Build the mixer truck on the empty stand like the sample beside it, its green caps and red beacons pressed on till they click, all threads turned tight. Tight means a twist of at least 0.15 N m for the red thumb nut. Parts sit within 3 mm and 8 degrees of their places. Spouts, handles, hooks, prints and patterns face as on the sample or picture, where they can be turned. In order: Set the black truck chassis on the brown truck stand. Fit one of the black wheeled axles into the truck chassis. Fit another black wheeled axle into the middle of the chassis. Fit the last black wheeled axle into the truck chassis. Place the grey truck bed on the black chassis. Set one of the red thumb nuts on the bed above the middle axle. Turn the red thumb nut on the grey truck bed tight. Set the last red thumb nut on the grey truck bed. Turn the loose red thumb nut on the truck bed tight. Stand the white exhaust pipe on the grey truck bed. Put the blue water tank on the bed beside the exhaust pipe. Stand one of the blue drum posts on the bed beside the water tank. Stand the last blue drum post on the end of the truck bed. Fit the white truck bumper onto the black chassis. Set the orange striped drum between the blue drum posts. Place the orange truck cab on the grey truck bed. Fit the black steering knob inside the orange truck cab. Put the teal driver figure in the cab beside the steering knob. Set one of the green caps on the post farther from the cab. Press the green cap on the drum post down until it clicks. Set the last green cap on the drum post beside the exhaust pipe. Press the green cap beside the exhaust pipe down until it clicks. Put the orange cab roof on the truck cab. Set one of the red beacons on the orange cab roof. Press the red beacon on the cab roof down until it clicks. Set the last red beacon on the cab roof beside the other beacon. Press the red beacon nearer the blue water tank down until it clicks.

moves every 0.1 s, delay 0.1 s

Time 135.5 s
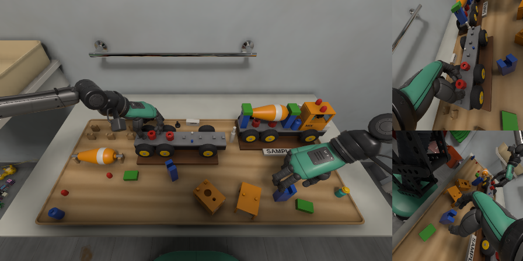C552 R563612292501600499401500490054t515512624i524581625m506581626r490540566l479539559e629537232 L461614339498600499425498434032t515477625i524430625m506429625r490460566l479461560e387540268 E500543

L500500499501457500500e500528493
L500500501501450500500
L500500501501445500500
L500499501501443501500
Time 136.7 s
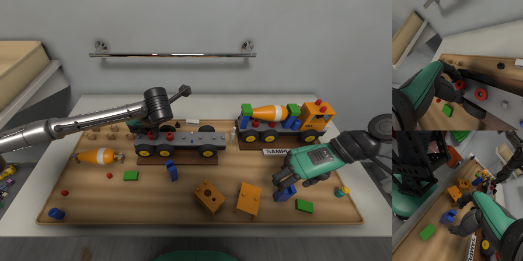C552 R563612292501600499401500490054t515512624i524581625m506581626r490540566l479539559e629537232 L461615338500600500576500435023t515472624i524434625m506434625r490460566l479461560e407560280 E500543

Lt501495499i500502500m500501500
Lt501495499i500503499m500501500r500500497
L500500500500502500500t501494499i500504499m500502500r500500497l501500498
L500500500500513500500t501493498i499505499m500503499l501499498
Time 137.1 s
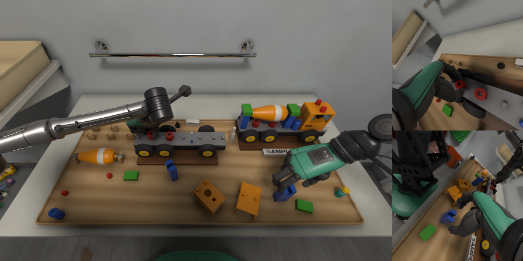C552 R563612292501600499401500490054t515512624i524581625m506581626r490540566l479539559e629537233 L461615338499600500576500435022t515471624i524434625m506434625r490460563l479461557e407560280 E500543

L499500500500527500500t501492498r500500497l501499498e479489489
L499500501499542500500t500491498i499505499m500503499r500500497l500500498
L499500501499552500500m500503499l500500498
L500500501500557499500t500489498m500504499r500499497l500500498
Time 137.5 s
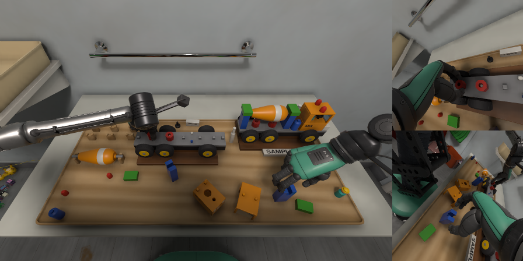C552 R563612292500600499401500490054t515512624i524581625m506581626r490540566l479539559e629537233 L461615339499600499542500409021t515471624i524436625m506435625r490460559l479460554e400557277 E500543

L500500500500557499500t500488497i499505499l500499498e469481473
L500501500499554499500t500487496
L500501500499552499500t500489497r499499499l500499499e486481488
L500501501499548499500t500491498m500503499l500499499
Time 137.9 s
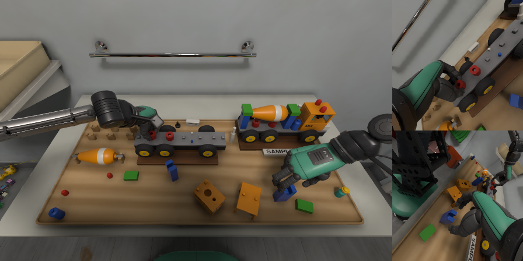C552 R563612292501600499401500490054t515512624i524581625m506581626r490540566l479539559e629537233 L461615339498600499468498405020t515470624i523436626m506435625r490459557l479459552e388550267 E500543

L500501501500544499500r500499499
L500501501499541499500r500498499
L500501501499542499500i500504499
L500501501499543498500t499492498
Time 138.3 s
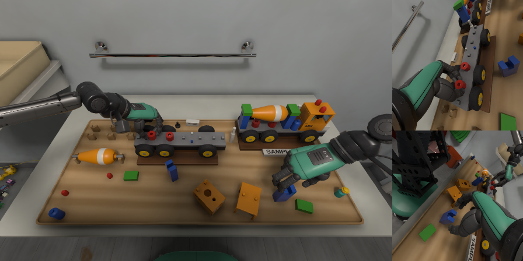C552 R563612292501600499401500490054t515512624i524581625m506581626r490540566l479539559e629537233 L461615339498600500415498447020t515471625i524436626m506435625r490457556l478458551e387546268 E500543

L501501501499546498500t499493498i500503499m500502499
L501501501499551499500i499502499r500500501l500500501
L501501500499556499500t498494498i499503499e535508532
L502500500499558499500t498491498i499505499m500503499
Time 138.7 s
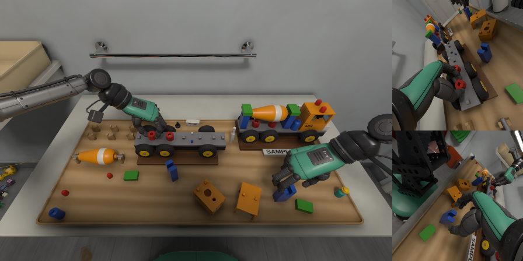C552 R563612292501600499401501490054t515512624i524581625m506581626r490540566l479539559e629537233 L461615339498600500400498503021t515471624i524435625m506435624r490457556l478458551e393550273 E500543

L502500500499558500500t499489497i499506498m500504498
L502500500499558500500t499488497r500500499l501500499e551498533
L501500500499558500500
L501500500499557500500m500504499e551493524
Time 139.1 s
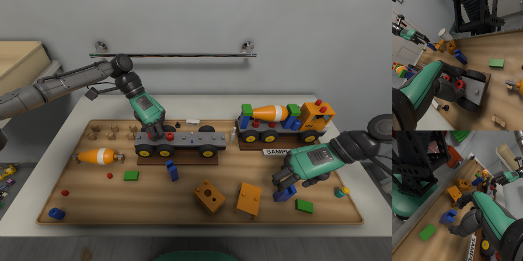C552 R563612292501600499401501490054t515512624i524581625m506581626r490540566l479539559e629537233 L461615339500600501432499573020t515470624i524435625m506435624r490457557l478458551e410551286 E500543

L501500499499557501500t499494498i500504499m500503499
L501499499499557501500t501500500i500501500m500501500r500500501l500500501
L501500498498553501500t500502500i500499500m500500499e529493509
L501499499499543501500t500502500m500499500
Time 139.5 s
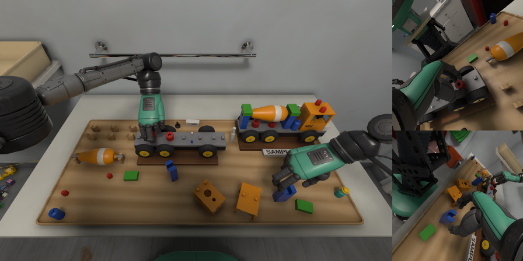C552 R563612292501600499401500490054t515512624i524581625m506581626r490540566l479539559e629537233 L461615339500600501504499600022t516471624i524435625m506434624r490457557l478458551e427548293 E500543

L500499499499530501500t499502500i500498500m500497500
L500499499500515501500t499502500i500497500m500497500
Lt500502500i500497500
Lt500502500m500499500
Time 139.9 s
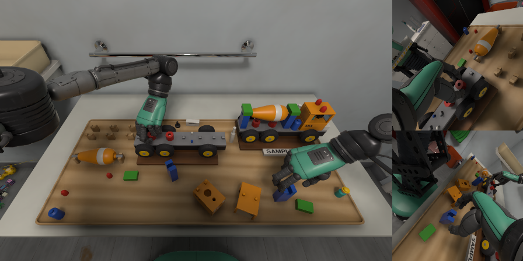C552 R563612292501600499401500490054t515512624i524581625m506581626r490540566l479539559e629537232 L462615338499600500539500592027t515474624i524432625m506432624r490457557l478458552e432546295 E500543

Lt500502500r500501501l500501501
L500500500500498500500m500499501r500501502l500502503
L500500500500489500500i500499500r500503504l500501502
L500500500500476500500m500499501r500502506l501502503
L500499500500461500500r500501505l501502503
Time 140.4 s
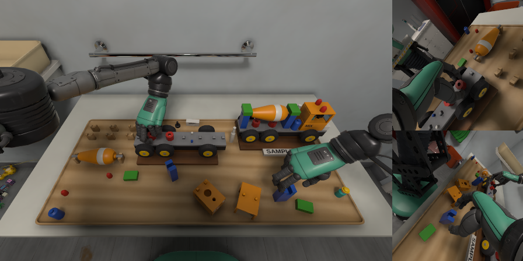C552 R563612292501600499401500490054t515512624i524581625m506581626r490540566l479539559e629537232 L462615339499600500533500594031t515476624i524431625m506430625r490459559l478460554e432546295 E500543

L500499501500451500500l501502503e480505494
L499499501501445500500r500500502l500500502
L499499501501444501500r500500502l500500502
L499498500501444500500e452503480
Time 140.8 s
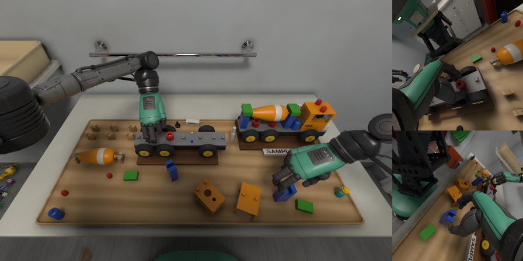C552 R563612292500600499401500490054t515512624i524581625m506581626r490540566l479539559e629537232 L462615339499600500463499593031t515476624i524430625m506430625r490460565l479462558e420549291 E500543

L500499499501444500500
L500498499501443500500l500499501e449498471
L500499499501443499500
L499499500501444499500
